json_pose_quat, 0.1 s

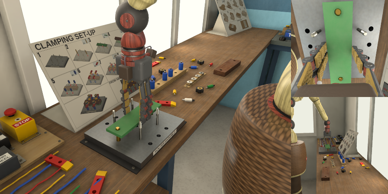R 429 207 76, 0 -1 -100, 99 12 0, 57. Base. Camera 7 630 460, 59 -65 -49, -75 -67 -1
{"arm": {"position": [0.429, 0.207, 0.076], "rotation": [0.002, 0.665, 0.747, -0.003], "gripper": 0.057}, "base": [0.000, 0.000, 0.000]}

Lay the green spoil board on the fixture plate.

{"arm": {"position": [0.429, 0.207, 0.070], "gripper": 0.046}}
